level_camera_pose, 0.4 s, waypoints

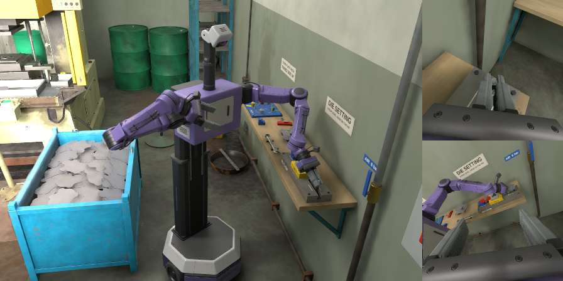R 19 603 1330, 86 44 28, 14 31 -94, 94. L 503 934 1351, 40 59 -70, -87 1 -49, 11. Base. Camera 1018, 1 47 88, 100 -1 0
R505651583586544528514531406094 L626734588540559430413501451011 B500500500

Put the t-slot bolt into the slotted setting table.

R505651583586544527514531406094 L623734606540559430413501451000
